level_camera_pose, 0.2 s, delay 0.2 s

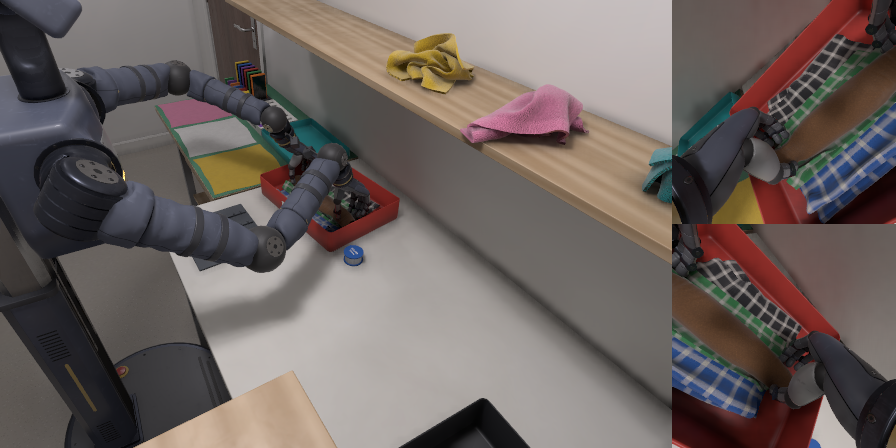R 37 743 989, -12 98 -13, 69 17 70, 38, tips 15 20 124, 21 73 125, 4 73 125, -12 74 121, -28 75 109. L -99 743 1164, -15 99 -9, -85 -17 -51, 38, tips 15 -20 125, 21 -73 125, 4 -73 125, -13 -74 121, -28 -75 109. Base. Camera 1588, 1 62 78, 100 -1 0
R509686497488598487569517570038t500500500i500500500m500500500r500500500l500500500 L475686541485599491415483449038t500500500i500500500m500500500r500500500l500500500 B500500500

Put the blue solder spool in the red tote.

R509684497488598487569517570038 L475685541485599491415483449038
